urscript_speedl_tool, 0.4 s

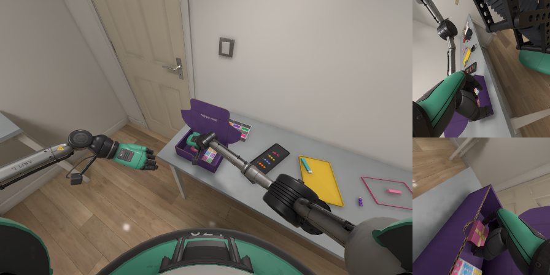R -53 622 466, 18 93 33, -87 0 49, 34, tips 14 13 124, 15 79 125, 6 45 62, -10 43 56, -22 42 51. L -222 472 271, 16 90 40, -94 2 34, 26, tips 15 -18 125, 15 -76 125, 6 -43 74, -10 -40 66, -21 -39 60. Base. Head 0 48. Camera 639, 0 76 66, 100 0 0

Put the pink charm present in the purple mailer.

speedl(in_tool([-0.004, 0.000, -0.010, 0.00, 0.00, 0.00]), a=5) # right
rq_move(161) # right
set_thumb([-0.001, -0.038, 0.005]) # right
set_index([-0.003, 0.039, 0.005]) # right
set_middle([0.000, 0.000, 0.000]) # right
set_ring([0.000, 0.000, 0.000]) # right
set_little([0.000, 0.000, 0.000]) # right
speedl(in_tool([0.000, 0.000, 0.000, 0.00, 0.00, 0.00]), a=5) # left
rq_move(184) # left
set_thumb([0.000, 0.000, 0.000]) # left
set_index([0.000, 0.000, 0.000]) # left
set_middle([0.000, 0.000, 0.000]) # left
set_ring([0.000, 0.000, 0.000]) # left
set_little([0.000, 0.000, 0.000]) # left
set_base([0.000, 0.000, 0.000])
set_head([0.00, 0.00])
